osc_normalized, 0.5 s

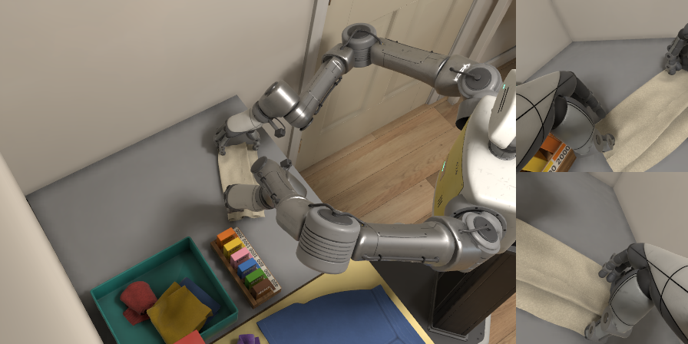R 686 -45 18, -3 3 -100, 94 33 -2, 78, tips 11 4 134, 25 98 135, 7 99 135, -12 98 131. L 628 141 50, 5 -23 -97, -98 -18 -1, 16, tips 15 -28 134, 17 -73 135, 6 -47 79, -11 -44 71. Base. Camera 452 919 1504, 9 -52 -85, -96 -26 6

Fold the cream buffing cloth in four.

[0.000, 0.000, 0.000, 0.000, 0.000, 0.000, -0.08, 0.003, 0.085, 0.001, -0.004, -0.070, 0.000, -0.002, -0.053, -0.001, 0.000, -0.071, 0.000, 0.019, 0.017, -0.028, 0.000, 0.016, 0.000, 0.79, 0.005, -0.036, 0.003, 0.000, 0.037, 0.001, 0.001, 0.003, 0.001, 0.000, 0.000, -0.010, 0.000, 0.000, 0.000]
